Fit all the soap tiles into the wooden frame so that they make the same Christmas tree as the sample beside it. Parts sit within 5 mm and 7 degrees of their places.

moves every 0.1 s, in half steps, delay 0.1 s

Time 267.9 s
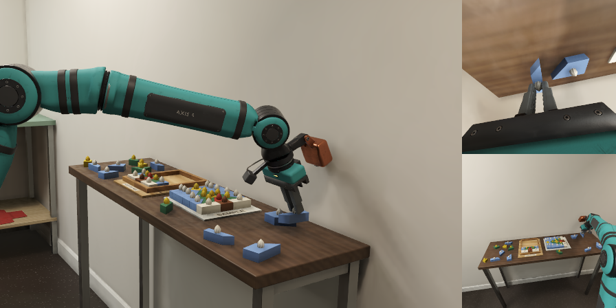C511 R541593565536591522448500585014

R408452606501544498500
R404468619500550500500
R407480626500552500500
R407486631500552500500
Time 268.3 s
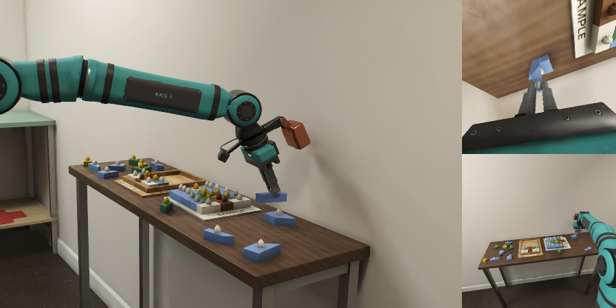C511 R527587582541591512471500596014

R411490634500552500500
R412490636502552501500
R416492637502552501500
R418494638502554501500
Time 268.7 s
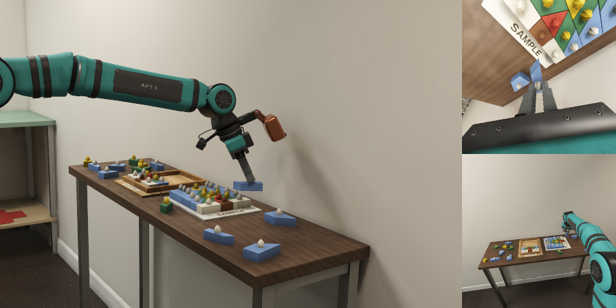C511 R513586603542591501498500600014

R419496640500554500500
R421496641500554500500
R423498641500554500500
R425502642500552500500
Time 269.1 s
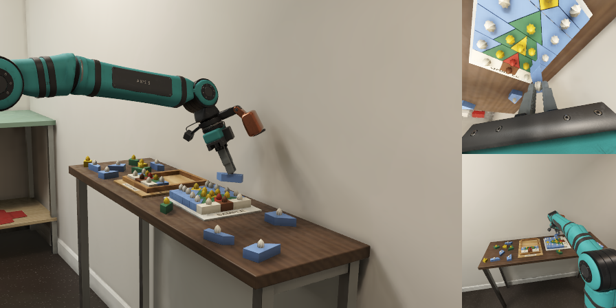C511 R501586625541590488527500596014

R425504642500552500500
R425504642500552500500
R423504641502554501500
R426506640502554501500
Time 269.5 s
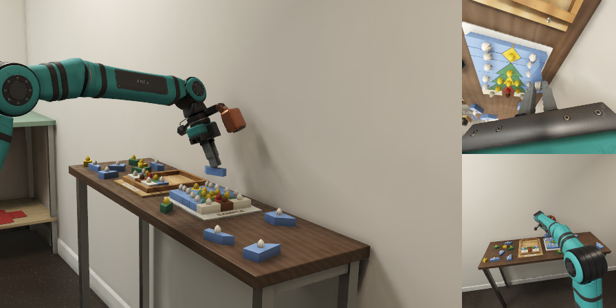C511 R490586647536590477553500585014

R427506636502552501500
R431508629500548500500
R440506610500540500500
R452504587500532500500
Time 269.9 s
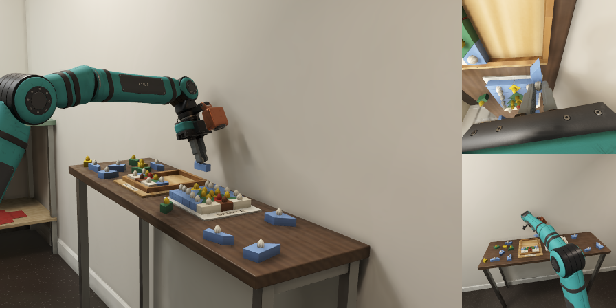C511 R479588668529590469573500568014

R470500552
R485498527
hold
R498498501500502500500
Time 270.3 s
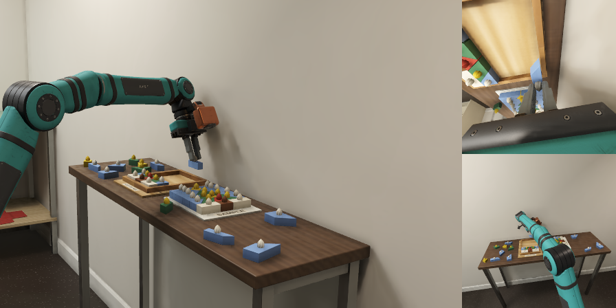C511 R475588675527590467579500562014

R499498498500502500500
hold
hold
R499516498
R497536497
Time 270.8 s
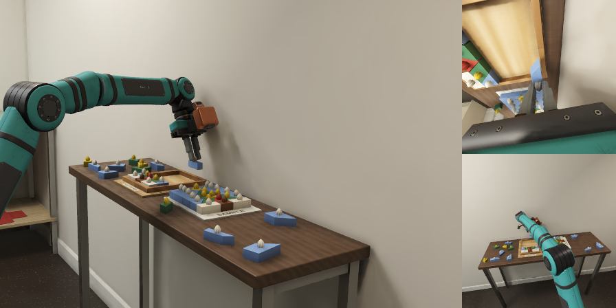C511 R475589675526590466579500561014

R497550497
R499550498502500501500
R501544498
R502536499
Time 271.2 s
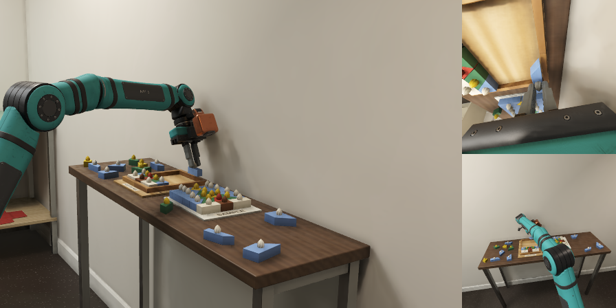C511 R475596675526590466579500561014

R503526497
R505514497
R505504497
R503500497
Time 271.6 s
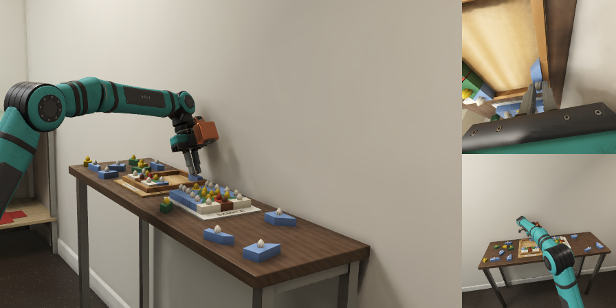C511 R476601675526591467579500561014

hold
hold
R501496498500500500510
R501496498500500500507
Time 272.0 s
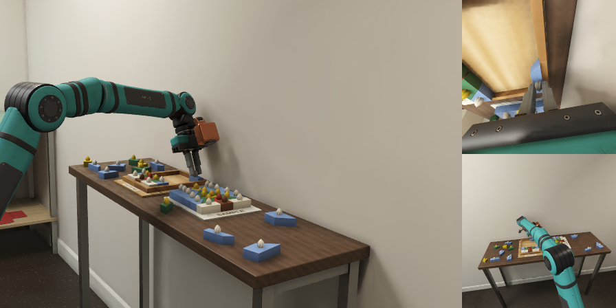C511 R476601675526591467579500561017

hold
hold
R497488497
R497472497
